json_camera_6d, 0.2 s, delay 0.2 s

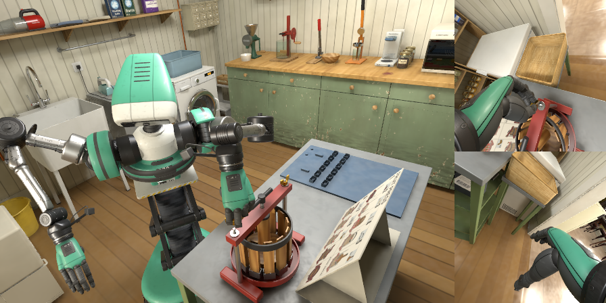R -477 413 931, 10 86 50, 59 35 -73, 96, tips 15 -12 123, 21 105 125, 4 106 125, -12 107 122, -28 104 102. L 13 173 711, 7 75 66, -16 -64 75, 2, tips 15 -39 123, 23 -53 124, 6 -57 124, -10 -43 56, -22 -42 51. Base. Camera 808, -10 -86 -50
{"right": {"position": [-0.477, 0.413, 0.931], "rotation": [0.801, -0.365, 0.474, 0.591, 0.354, -0.725], "gripper": 0.096, "thumb": [0.015, -0.012, 0.123], "index": [0.021, 0.105, 0.125], "middle": [0.004, 0.106, 0.125], "ring": [-0.012, 0.107, 0.122], "little": [-0.028, 0.104, 0.102]}, "left": {"position": [0.013, 0.173, 0.711], "rotation": [-0.984, 0.158, -0.080, -0.164, -0.644, 0.748], "gripper": 0.002, "thumb": [0.015, -0.039, 0.123], "index": [0.023, -0.053, 0.124], "middle": [0.006, -0.057, 0.124], "ring": [-0.010, -0.043, 0.056], "little": [-0.022, -0.042, 0.051]}, "base": [0.000, 0.000, 0.000]}

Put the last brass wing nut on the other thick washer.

{"right": {"position": [-0.477, 0.413, 0.931], "rotation": [0.801, -0.365, 0.474, 0.591, 0.354, -0.725], "gripper": 0.096, "thumb": [0.015, -0.012, 0.123], "index": [0.021, 0.105, 0.125], "middle": [0.004, 0.106, 0.125], "ring": [-0.013, 0.107, 0.122], "little": [-0.028, 0.104, 0.102]}, "left": {"position": [0.012, 0.175, 0.712], "rotation": [-0.987, 0.014, 0.159, 0.096, -0.744, 0.661], "gripper": 0.000, "thumb": [0.016, -0.049, 0.119], "index": [0.022, -0.050, 0.122], "middle": [0.005, -0.051, 0.122], "ring": [-0.010, -0.043, 0.056], "little": [-0.021, -0.041, 0.052]}, "base": [0.000, 0.000, 0.000]}
